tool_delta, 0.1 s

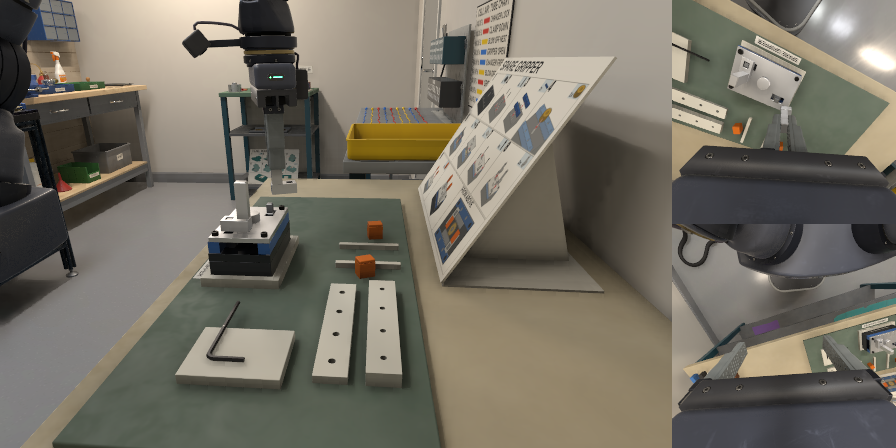R -372 -54 212, 0 100 0, 31 0 95, 110. L -82 124 575, 0 100 0, -25 0 97, 9. Base. Camera 266, 0 36 93, 100 1 0

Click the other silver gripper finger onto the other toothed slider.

R500500500500500500500 L501482500500500530491 B500500500
